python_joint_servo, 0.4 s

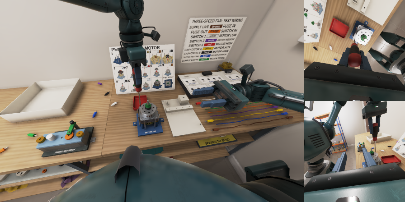R joints 90 92 -106 119 -1 63 -105, 326 -215 240, 0 100 0, 100 0 0, 48. L joints 134 2 -124 80 142 -75 158, 453 -14 256, -1 -1 -100, -98 -21 1, 29. Torso joints 382. Base. Head -10 45. Camera 110 -13 472, 70 -12 -71, -17 -99 0
right.servo_j([1.579, 1.608, -1.843, 2.072, -0.011, 1.104, -1.833])
right.gripper.move(0.048)
left.servo_j([2.342, 0.044, -2.170, 1.398, 2.470, -1.309, 2.763])
left.gripper.move(0.029)
torso.move(0.382)
base.move(0.000, 0.000, 0.000)
head.move(-0.166, 0.785)

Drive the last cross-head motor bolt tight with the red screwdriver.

right.servo_j([1.579, 1.607, -1.844, 2.071, -0.010, 1.103, -1.834])
left.servo_j([2.292, 0.072, -2.108, 1.413, 2.386, -1.328, 2.508])
left.gripper.move(0.000)
head.move(-0.165, 0.785)
